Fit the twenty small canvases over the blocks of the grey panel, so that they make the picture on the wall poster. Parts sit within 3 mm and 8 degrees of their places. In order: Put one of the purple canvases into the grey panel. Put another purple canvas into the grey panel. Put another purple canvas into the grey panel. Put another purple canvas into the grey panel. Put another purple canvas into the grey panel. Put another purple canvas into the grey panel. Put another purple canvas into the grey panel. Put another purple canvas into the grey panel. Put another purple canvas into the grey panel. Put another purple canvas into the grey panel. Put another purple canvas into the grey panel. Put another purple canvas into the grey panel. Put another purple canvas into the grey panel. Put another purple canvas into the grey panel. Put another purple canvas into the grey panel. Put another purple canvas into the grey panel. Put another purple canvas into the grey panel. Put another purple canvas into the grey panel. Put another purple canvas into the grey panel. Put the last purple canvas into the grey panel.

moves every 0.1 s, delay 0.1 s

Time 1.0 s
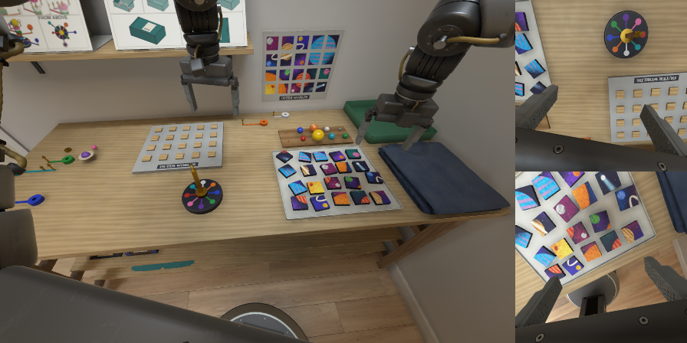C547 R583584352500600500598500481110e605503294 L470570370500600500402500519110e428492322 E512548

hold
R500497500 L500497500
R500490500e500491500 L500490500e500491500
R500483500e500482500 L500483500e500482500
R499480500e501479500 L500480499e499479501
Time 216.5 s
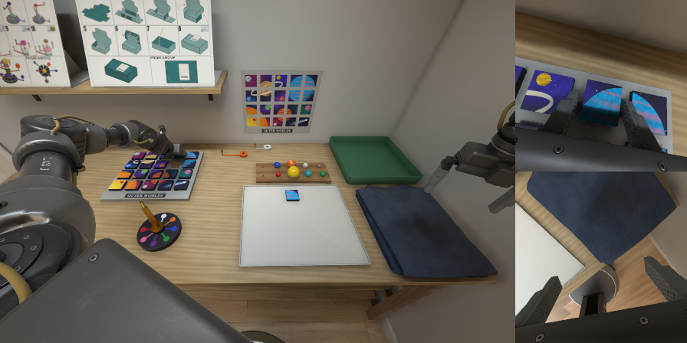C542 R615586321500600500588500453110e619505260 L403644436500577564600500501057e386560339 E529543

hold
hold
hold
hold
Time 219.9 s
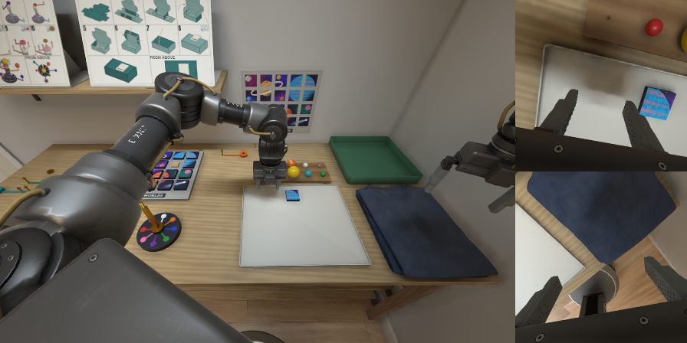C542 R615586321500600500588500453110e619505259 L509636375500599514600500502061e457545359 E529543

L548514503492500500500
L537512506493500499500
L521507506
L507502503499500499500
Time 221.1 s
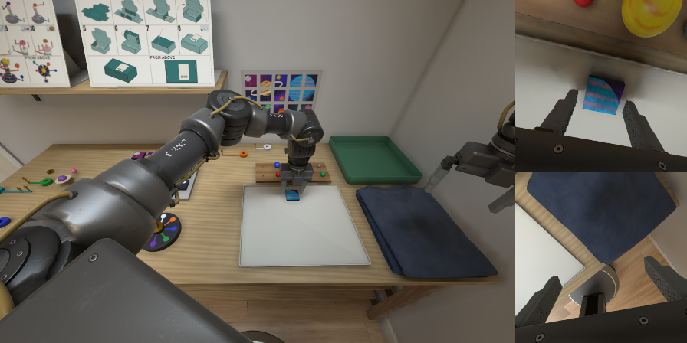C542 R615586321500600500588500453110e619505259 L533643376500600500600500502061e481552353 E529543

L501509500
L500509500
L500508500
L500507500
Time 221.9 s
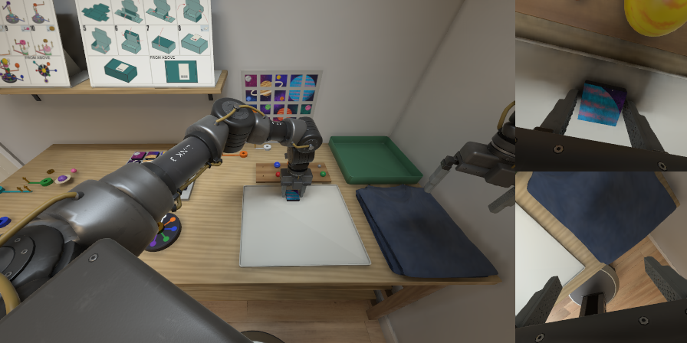C542 R615586321500600500588500453110e619505259 L534649376500600500600500502061e483557352 E529543

L500499499500500500482
hold
L500500500
hold
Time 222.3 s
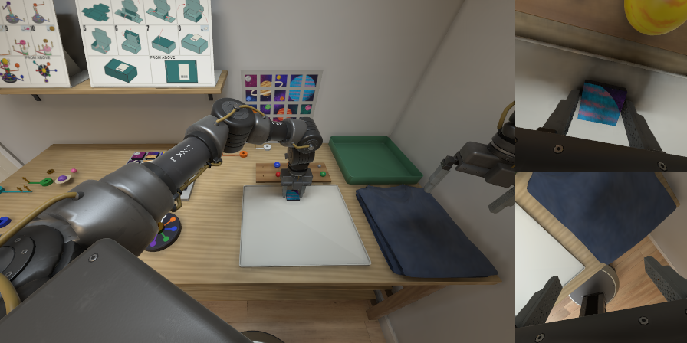C542 R615586321500600500588500453110e619505259 L534649375500600500600500502051e483557352 E529543

hold
hold
hold
L500500500500500500497
L500500500500500500497
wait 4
L500487500
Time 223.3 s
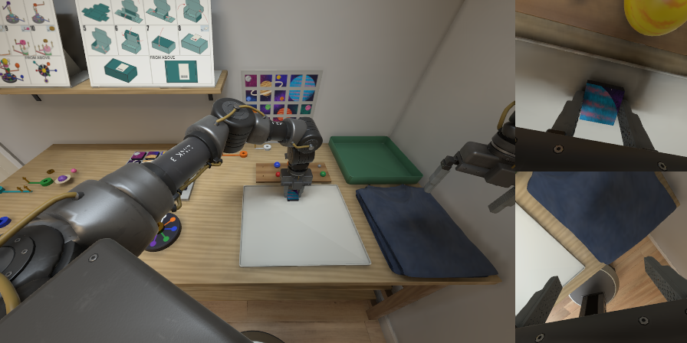C542 R615586321500600500588500453110e619505259 L534649376500600500600500502045e483557352 E529543

L501473498500499500500e498479502
Re500499500 L510463492500492500500e504473498
L521465482500484500500e514472493
L532477472500480500500e525480486
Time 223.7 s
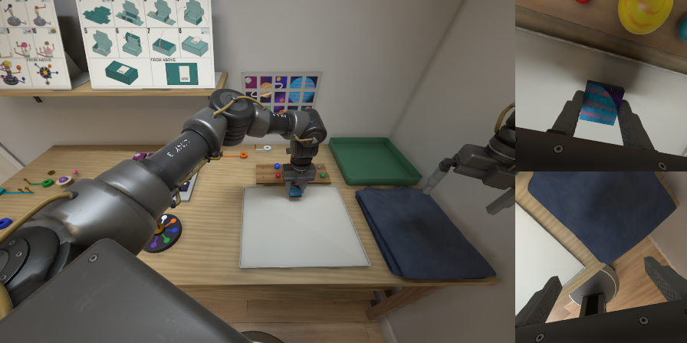C542 R615587321500600500588500453110e620505259 L535642375500600500600500506045e483552352 E529543

L541486468500479500500e534488481
L541506465499480501500e539507478
L540516467500479500500
L531527473500479500500
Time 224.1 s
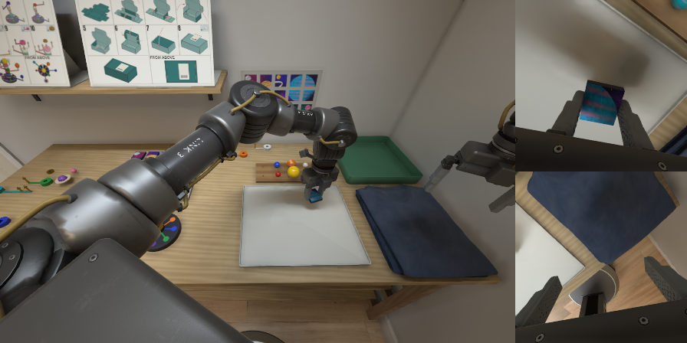C542 R615586321500600500588500453110e619504260 L552636361500600500593500536045e494546346 E529543

L522528482500481500500
L510523492500488500500
L503516497
L500510500
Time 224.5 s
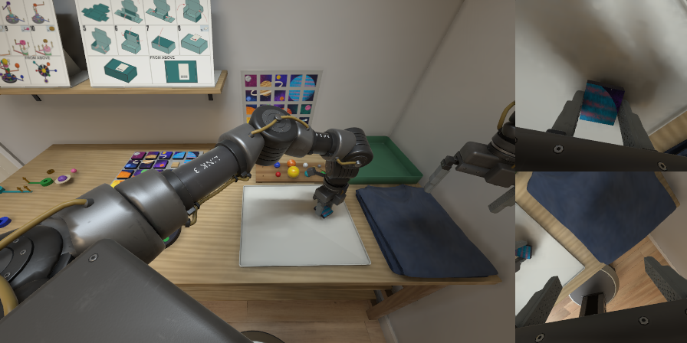C542 R615586321500600500588500453110e619505259 L559645355499600500584501555045e505555338 E529543

L499507500
L500505500
L500504501500500500515
L500503500
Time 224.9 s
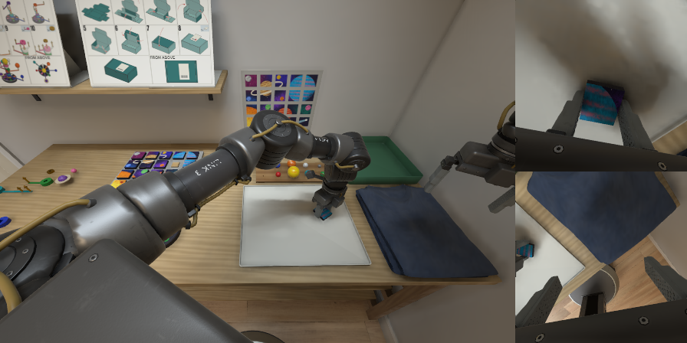C542 R615586321500600500588500453110e619505259 L559649355500600500583500555045e505558338 E529543

hold
hold
hold
hold
L500486500
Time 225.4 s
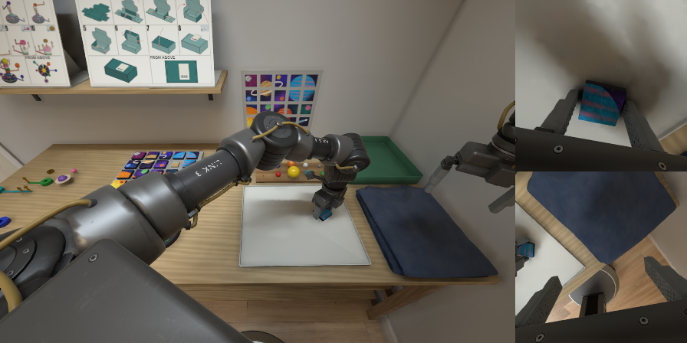C542 R615586321500600500588500453110e619505259 L559649355500600500583500555060e505558338 E529543

L500474500500501500500
L500476501501508500500
L499490500502515501500
L499499501502519501500
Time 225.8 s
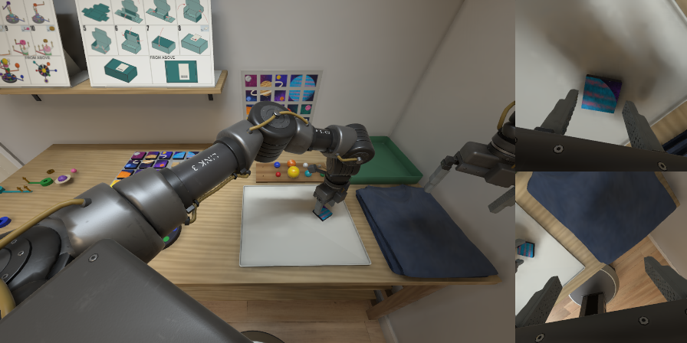C542 R615586321500600500588500453110e619505259 L559642355500600500585500552060e504553339 E529543

L500500501502520501500
L500500501503521501500
L499499500503521501500
L499499501503521500500
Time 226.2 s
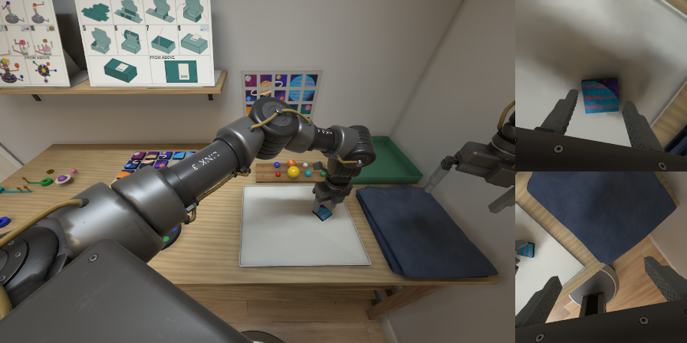C542 R615586321500600500588500453110e619505259 L559642355499600505597500524060e505551338 E529543

L500499501503521500500
L500500502503521500500
L500500501503520500500
L500499501502520500500e497491502
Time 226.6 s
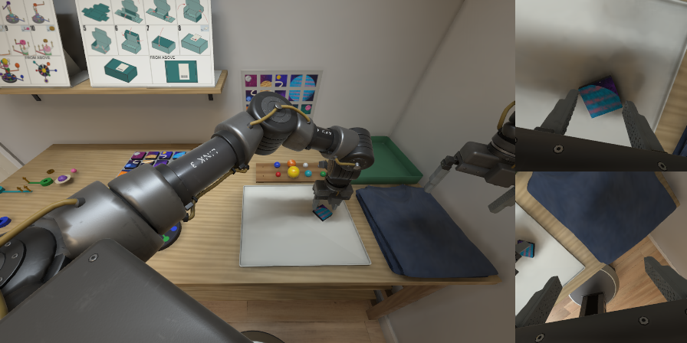C542 R615586321500600500588500453110e619505259 L559642356500600509600500495060e504549339 E529543

L500499501502520500500
L500499501503520499500
L500500501503520499500
L501499501503520499500
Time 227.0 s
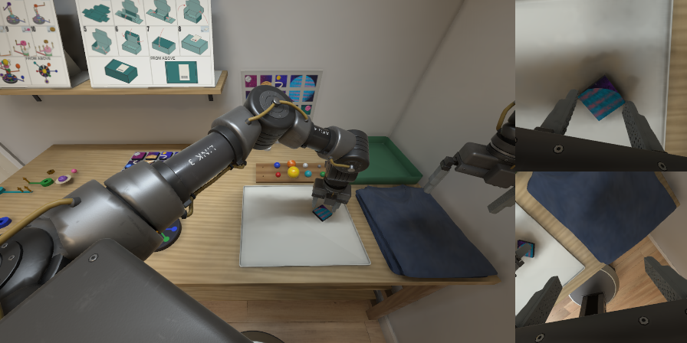C542 R615587321500600500588500453110e619505260 L559642356504599512595500467060e502546340 E529543

L501500501502521499500
L500500501502521498500
L500500501502521498500
L501499500502520498500
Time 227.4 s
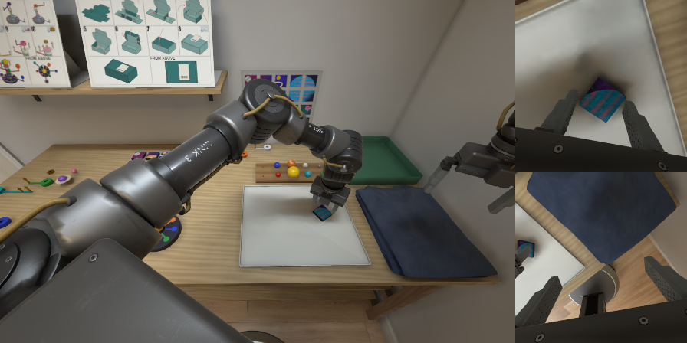C542 R615587321500600500588500453110e619505260 L559642357508599513583500445060e500544342 E529543

L501499500502520498500
L501499500502520498500
L501500500502521498500e493492503
L501500500501521498500
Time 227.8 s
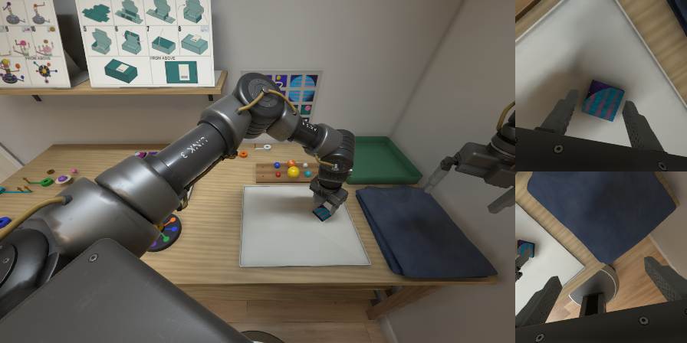C542 R615587321500600500588500453110e619505260 L560642357515598513565500424060e497542344 E529543

L500500500501520497500e489500507
L500500500501520497500
L500500500501520497500
L501499500501521497500
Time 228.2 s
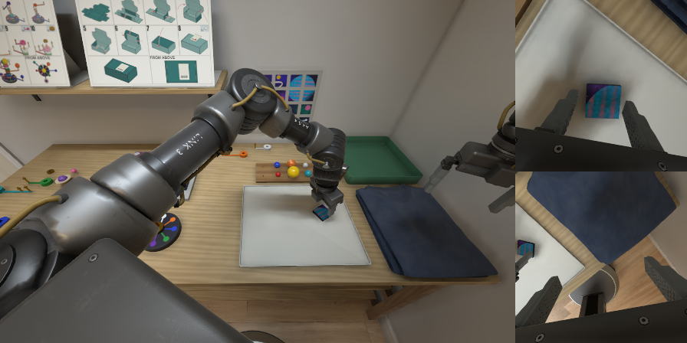C542 R615586321500600500588500453110e619505259 L560642357522597509537500407060e493540346 E529543

L501500499500521498500e492502505
L501500498500520498500e490509507
L500500499500520497500
L500500500500520497500
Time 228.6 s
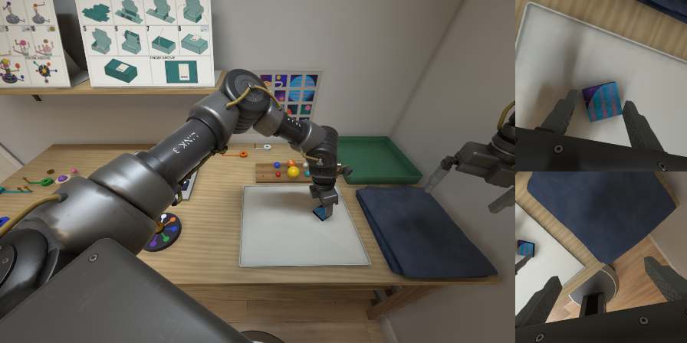C542 R615586321500600500588500453110e619505260 L561642356527596503510500400060e490541348 E529543

L500500499500521497500
L500500498500521497500e492508505
L500500498499520497500
L500501498499520497500
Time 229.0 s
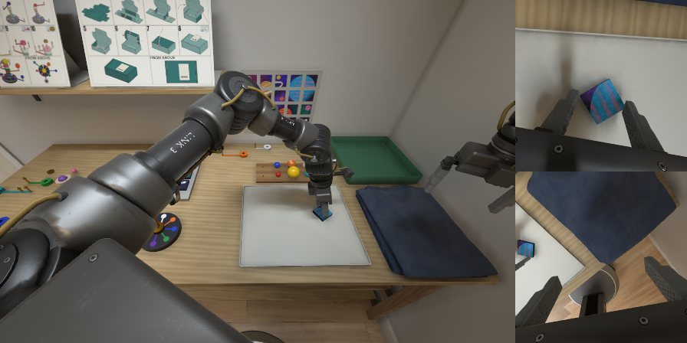C542 R615586321500600500588500453110e619505260 L561642356530595494481500402060e486543350 E529543

L500500499499520497500
L499500499499521498500
L499499498499521498500e501506500
L500499498499520498500
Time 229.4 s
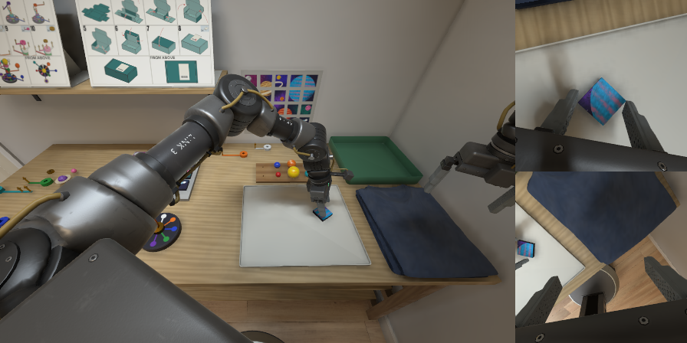C542 R615586321500600500588500453110e619505259 L561642355531594484454500411060e486544350 E529543

L499500498498520498500
L499500498498521498500
L499500498498521498500e509507496
L499500498498520498500
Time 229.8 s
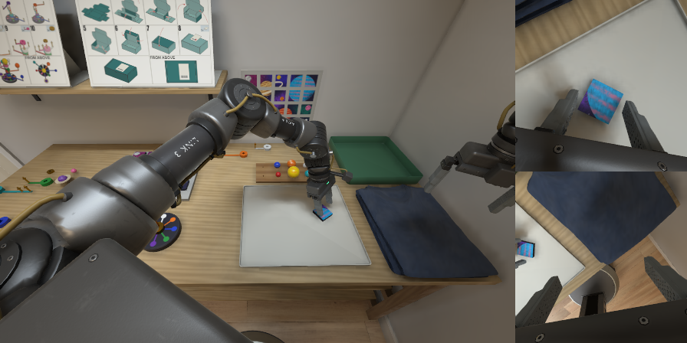C542 R615586321500600500588500453110e619505259 L560642355527593474431500428060e488546349 E529543

L498501498498519498500
L499500499498513499500
hold
L500500499500500500500
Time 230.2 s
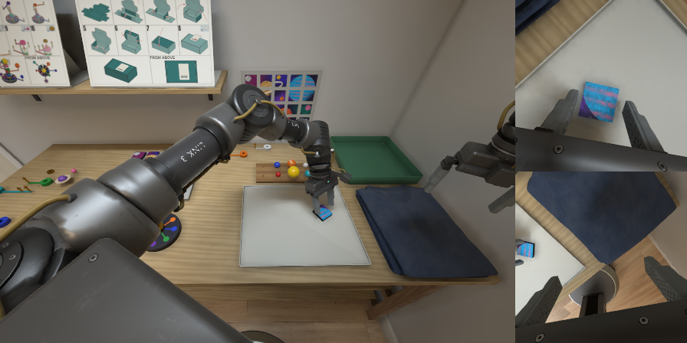C542 R615586321500600500588500453110e619505259 L560642354523591466417500445060e492548347 E529543

hold
L500500500
hold
L500503501
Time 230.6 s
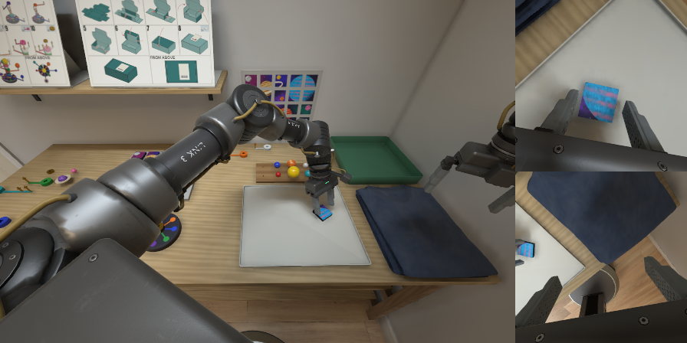C542 R615586321500600500588500453110e619505259 L560642354523591466417500444060e492548347 E529543

L500508501
L500513501
L500514500
L500511500
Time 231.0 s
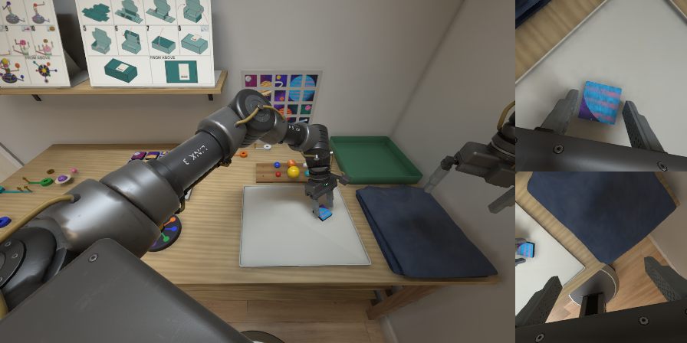C542 R615586321500600500588500453110e619505259 L560646354523591466417500444060e493550347 E529543

L500507500
L500504500
L500502500
hold
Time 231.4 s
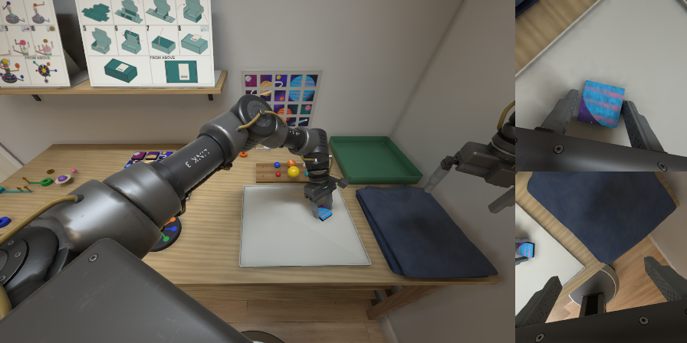C542 R615586321500600500588500453110e619505259 L560648354523591466417500444060e493553346 E529543

hold
L500500500500500500483
hold
hold
hold
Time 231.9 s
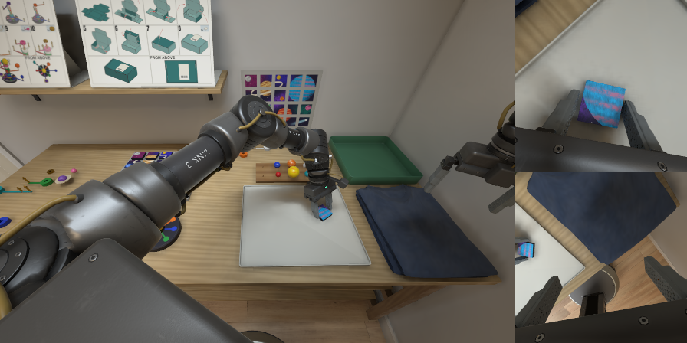C542 R615586321500600500588500453110e619505259 L560648354523591466417500444058e494553346 E529543

hold
hold
hold
L500500500500500500496
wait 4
L500486499
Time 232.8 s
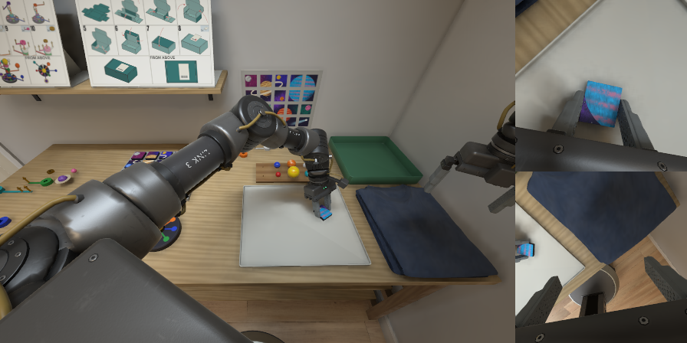C542 R615586321500600500588500453110e619505260 L560648355523591466417500444045e494553346 E529543

L497474499500499500500
L485471499500492500500
L470480497500485500500
L459484500500481500500
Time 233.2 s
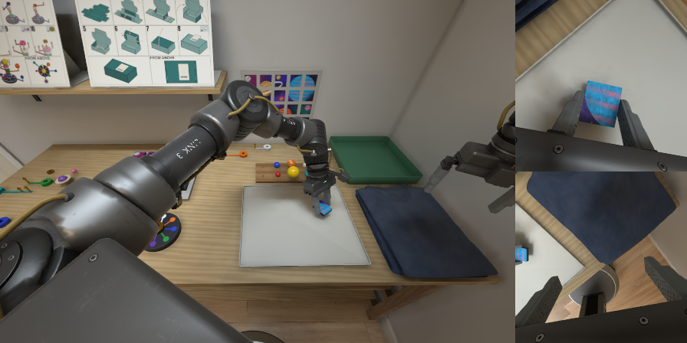C542 R615586321500600500588500453110e619505260 L556640354525591468421500438045e488547349 E529543

L455487504499480500500
L453489507499479500500
L453491508500479500500
L453492511500480500500
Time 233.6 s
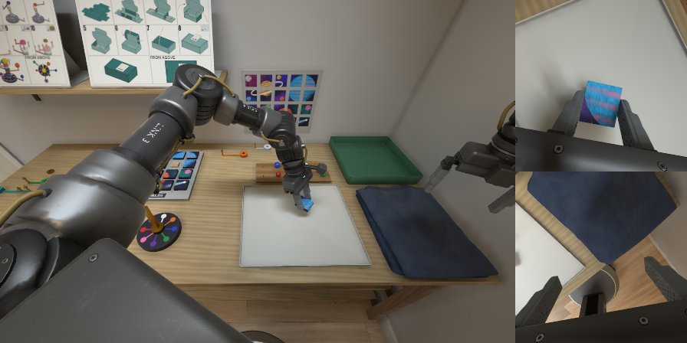C542 R615586321500600500588500453110e619505259 L539635355533591476441500419045e465541357 E529543

L453493513500480500500
L452495514499480500500
L453495514499480500500
L454496515500480500500
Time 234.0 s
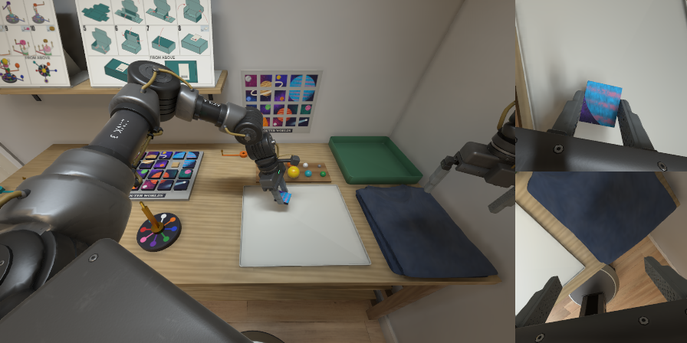C542 R615586321500600500588500453110e619505259 L520633361539591486466500406045e441540359 E529543

L453496516500479501500
L454497517500480501500
L453498518500480500500e456500488
L453499519500480500500e457500486
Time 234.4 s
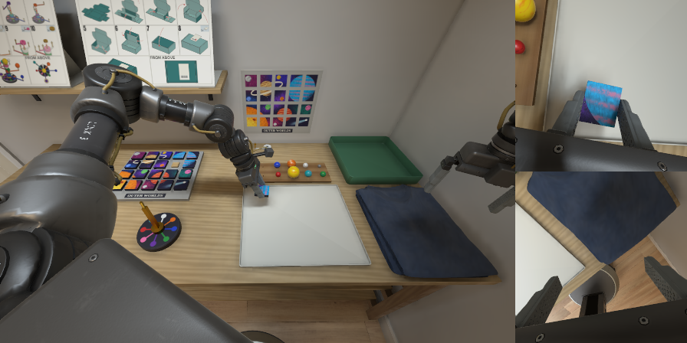C542 R615586321500600500588500453110e619505260 L501631367541591498494500400045e421540356 E529543

L453498518500480500500e457503484
L453499519500479500500e456511482
L454499520500479500500e460512482
L453500521500479501500
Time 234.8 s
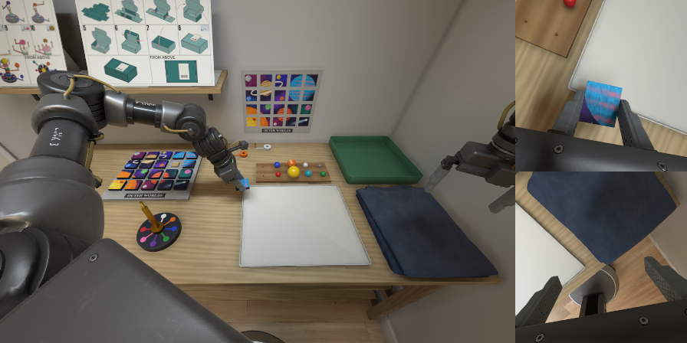C542 R615586321500600500588500453110e619504259 L483630374540591509522500403045e403541349 E529543

L453499521500480501500
L454501521500480500500
L454501522500480500500
L454501522500479500500
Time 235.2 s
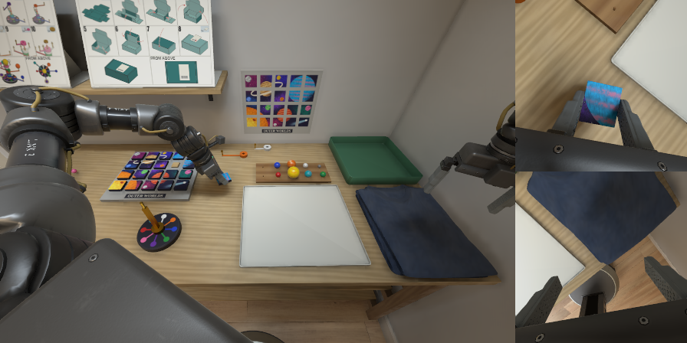C542 R615587321500600500588500453110e619505260 L464631383536591520549500413045e390545342 E529543

L454502522500479501500
L455503522500480501500
L455503524500480500500
L454503525500479500500e487502488
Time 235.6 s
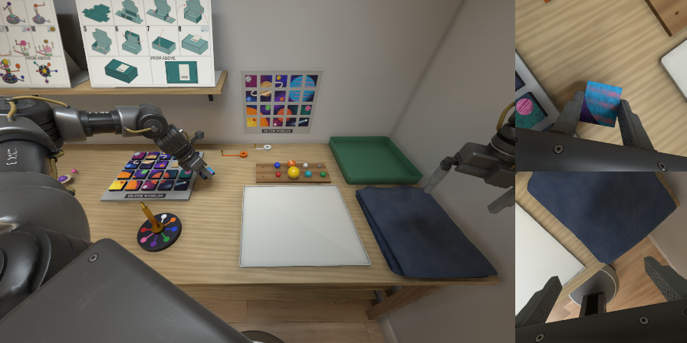C542 R615587321500600500588500453110e619505260 L446632392529591529571500430045e382548335 E529543

L455504524501479500500e492501492
L455505526501479501500
L456506526500480501500
L457506527500480500500
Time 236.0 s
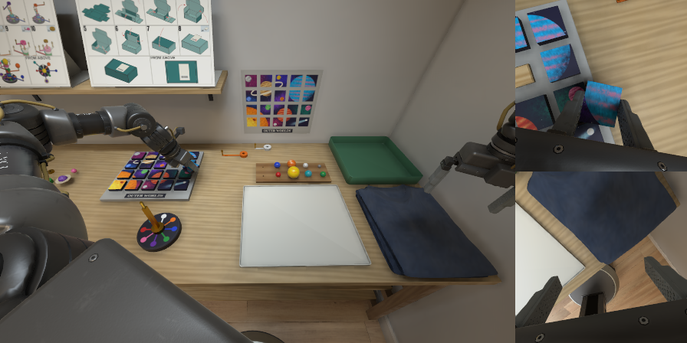C542 R615586321500600500588500453110e619505260 L427634402519591536588500453045e378549332 E529543

L457508528500479500500
L460509528501479501500
L463510528500480501500
L470510526500480501500
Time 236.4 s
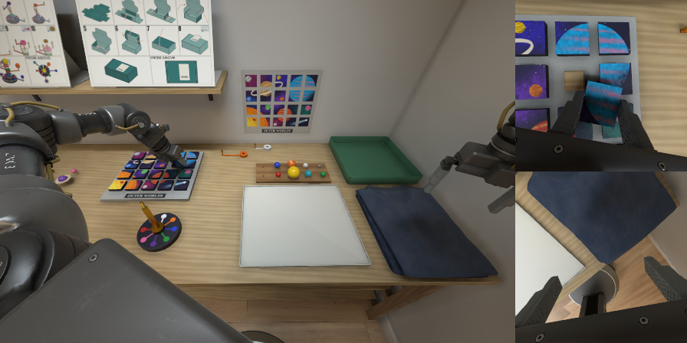C542 R615586321500600500588500453110e619505259 L411637413508591540598500480045e379550333 E529543

L478509522501481500500
L488505513501487500500
hold
L500499500
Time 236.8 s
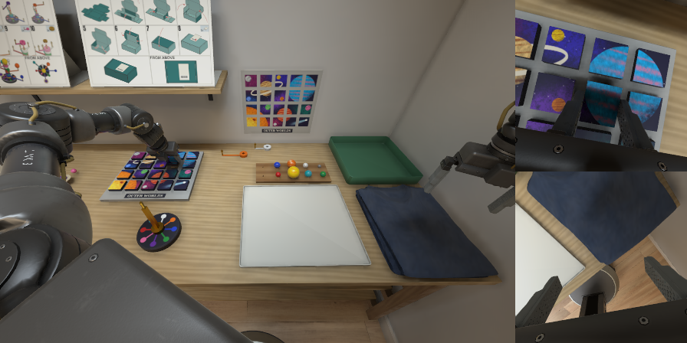C542 R615586321500600500588500453110e619505259 L402640420500591541600500501045e384552337 E529543

hold
hold
hold
L501503499
L502506499
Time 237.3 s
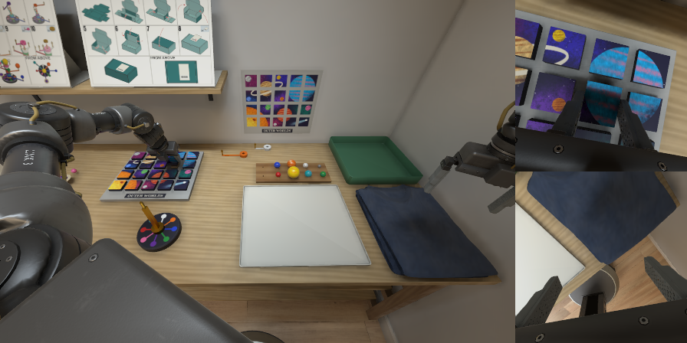C542 R615586321500600500588500453110e619505259 L403640420500591541600500501045e384552338 E529543

L502509499
L501509500
L500508500
L500507499500500500512
